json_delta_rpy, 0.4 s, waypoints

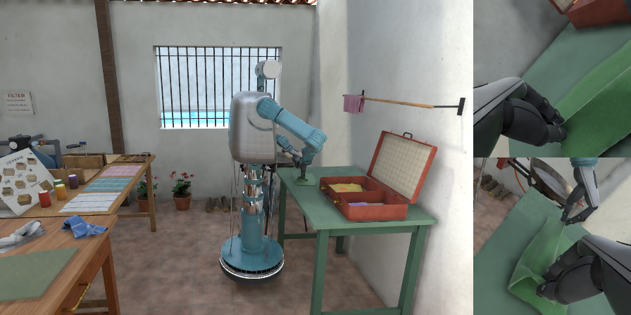R 322 -68 60, 0 0 -100, 29 96 0, 0, tips 18 37 125, 21 53 126, 7 51 126. L 358 141 61, 11 -2 -99, -97 20 -11, 0, tips 16 -37 126, 22 -52 126, 5 -51 126. Base. Camera -273 -1755 682, 9 96 -27, 100 -9 0

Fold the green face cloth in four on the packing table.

{"right": {"position": {"x": 16.1, "y": -4.4, "z": -13.1}, "rotation": {"roll": -0.1, "pitch": -0.4, "yaw": -1.2}, "thumb": {"thumb_x": 0.2, "thumb_y": 32.2, "thumb_z": -14.7}, "index": {"index_x": -1.4, "index_y": -19.0, "index_z": -9.3}, "middle": {"middle_x": -2.9, "middle_y": -11.7, "middle_z": -6.1}}, "left": {"position": {"x": 17.7, "y": -4.5, "z": -12.1}, "rotation": {"roll": 0.1, "pitch": 0.5, "yaw": -1.5}, "thumb": {"thumb_x": 2.5, "thumb_y": -32.7, "thumb_z": -14.7}, "index": {"index_x": -3.6, "index_y": 19.6, "index_z": -9.6}, "middle": {"middle_x": -0.1, "middle_y": 10.4, "middle_z": -5.5}}, "base": {"forward": 0.0, "left": -0.1, "turn_left": 0.0}}
